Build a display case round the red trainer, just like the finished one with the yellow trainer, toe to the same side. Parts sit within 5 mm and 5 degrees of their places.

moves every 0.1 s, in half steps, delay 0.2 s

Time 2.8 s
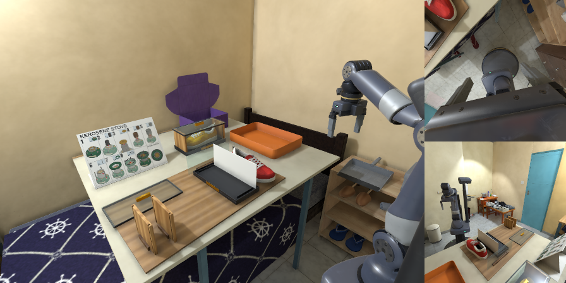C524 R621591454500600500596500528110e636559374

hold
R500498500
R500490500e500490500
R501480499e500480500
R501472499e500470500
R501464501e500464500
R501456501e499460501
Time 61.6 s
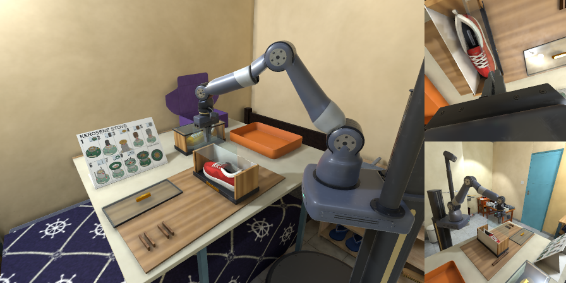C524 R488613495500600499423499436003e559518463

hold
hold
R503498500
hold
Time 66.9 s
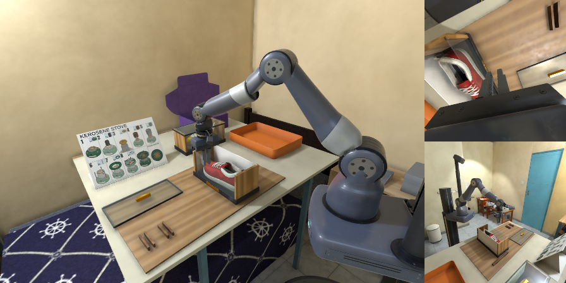C524 R486627464500600499417500445013e550523431

B495538487
B496528491
B498516495
B501506498
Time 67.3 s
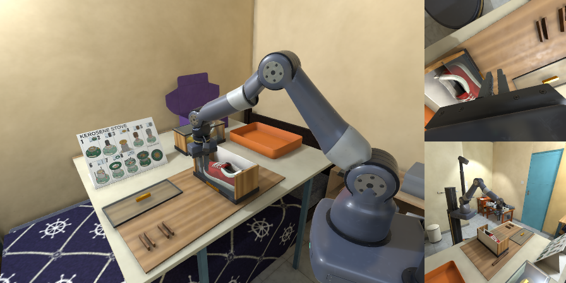C524 R485627451500600499414500449013e546523414

B507507496
B516515492
B525525489
B532532486
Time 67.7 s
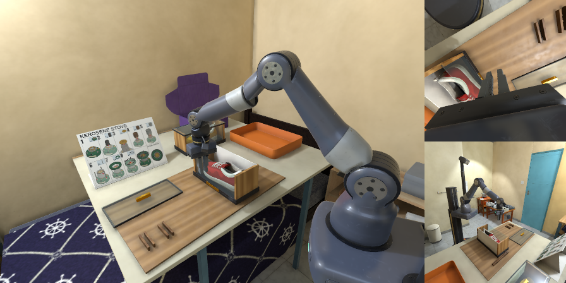C524 R483627451500600499413500450013e544523411

B538537483
B542541480
B545544479
B545544479
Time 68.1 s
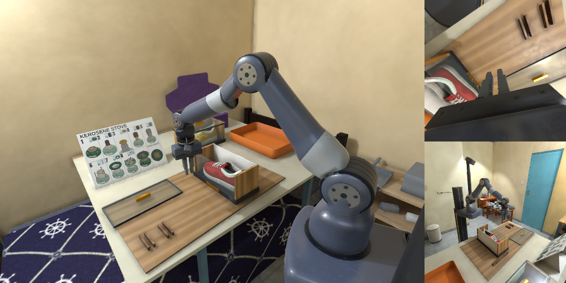C524 R467627449500600499411500454013e528523408

B543543480
B539539482
B534534484
B529528486
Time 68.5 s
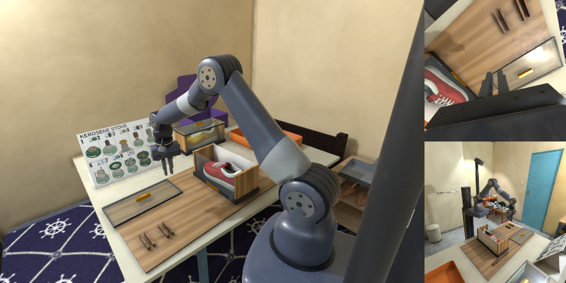C524 R446627450500600499409500460013e505523404

B520520490
B512512495
hold
hold
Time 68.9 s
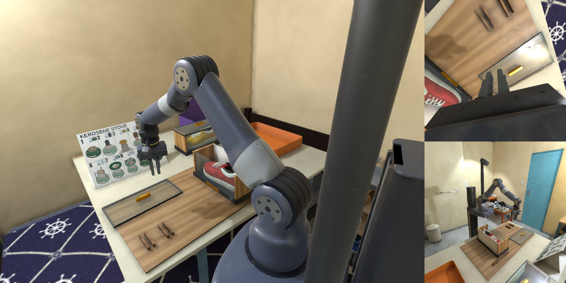C524 R435627450500600499407500463013e489523403

hold
hold
hold
hold
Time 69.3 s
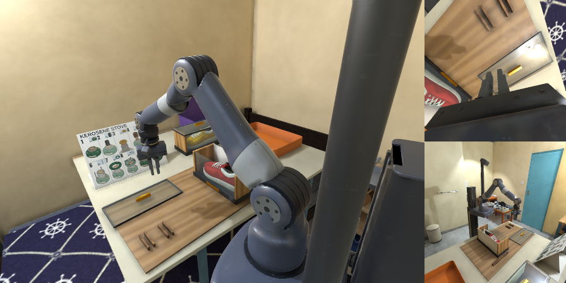C524 R435627450500600499407500463013e488523402

hold
R499502501500504500531
R494506503500512500500
R485516510500526500500
R475528518500542500500
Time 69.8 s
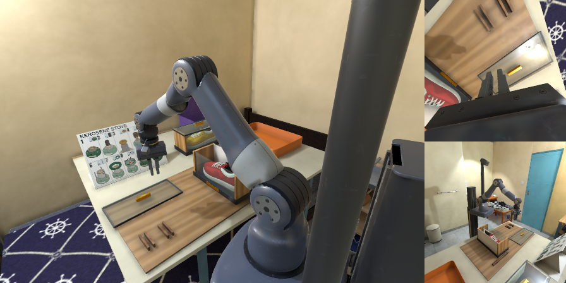C524 R434627451500600499407500464013e488523403

R464538523501556501500
R460542525501564501500
R457544528500568500500
R457542528500568500500
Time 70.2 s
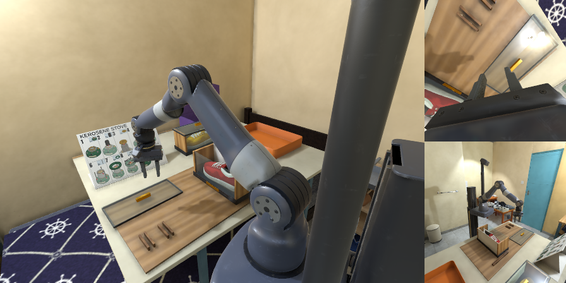C524 R428633454500600499400500493044e483530406

R457544528501568501500
R458542526501566501500
R462538525501560501500
R469534520500552500500
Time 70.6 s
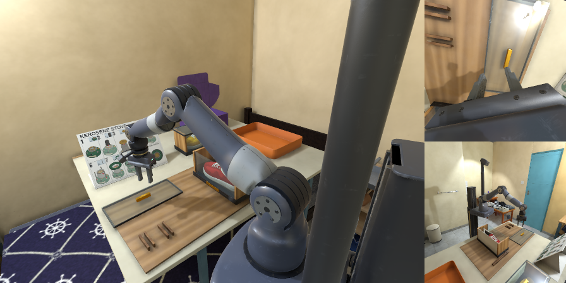C524 R418644460500600499410500543044e476544412

R480520512500534500500
R490510504501516501500
R497502503501506501500
hold
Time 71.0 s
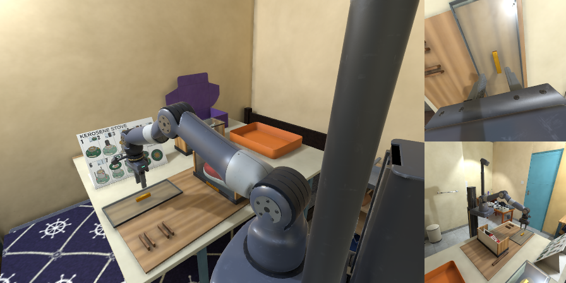C524 R412651464500600499432501573044e471557415

hold
hold
hold
R501504499500500500488
R501514499
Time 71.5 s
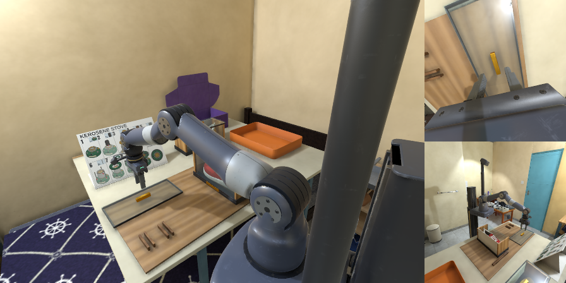C524 R411651465500600500434500575044e471558415

R501536501
R501554501
R501564501
R501560501
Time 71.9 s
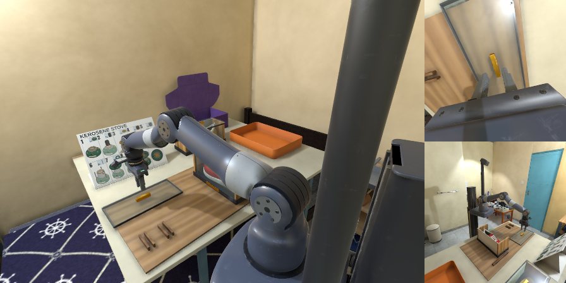C524 R411657465500600500434500575032e470561415

R501542501
R501522501
R501508501
hold
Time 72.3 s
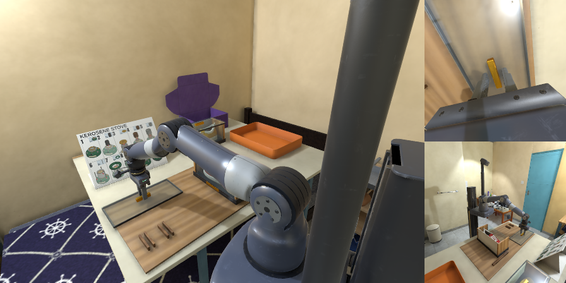C524 R411668465500600500434500575032e469570417

hold
R501496499500500500468
hold
R501498499
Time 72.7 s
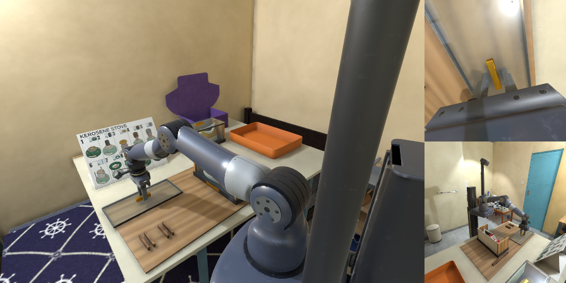C524 R411669466500600500434500575030e469571417

hold
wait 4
R501492499500504500500
R503484500500510500500
R507458501500522500500
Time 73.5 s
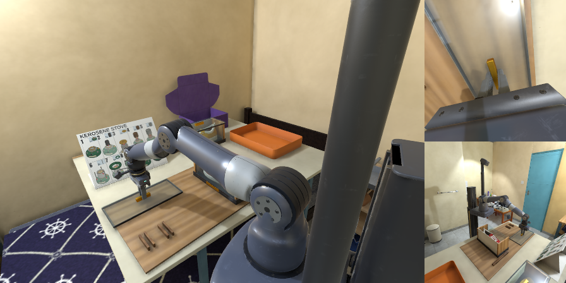C524 R411669465500600500434500575014e469571417

R518434504500534500500
R544414509500544500500
R571406515500550500500
R594402521500552500500
